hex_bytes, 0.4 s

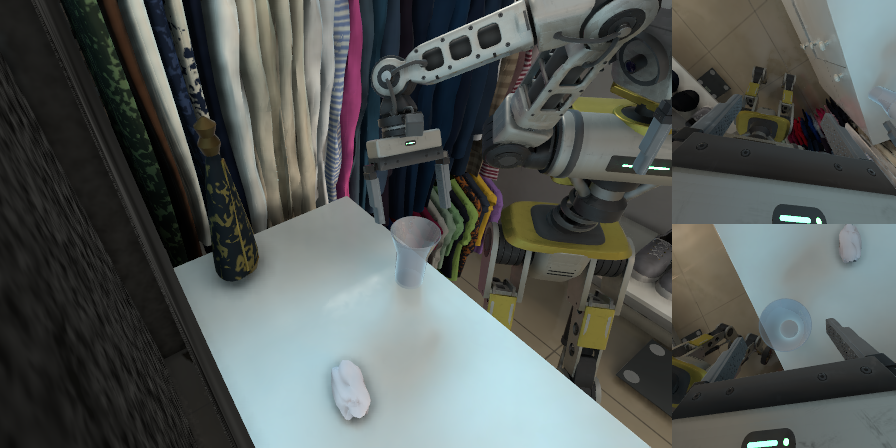R 121 409 526, 16 87 -47, -94 0 -33, 110. L 463 288 449, 0 100 0, -98 0 19, 110. Camera 559, -1 64 77, 100 2 0

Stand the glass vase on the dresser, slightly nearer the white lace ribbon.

800804928800800800000800800800800800800000
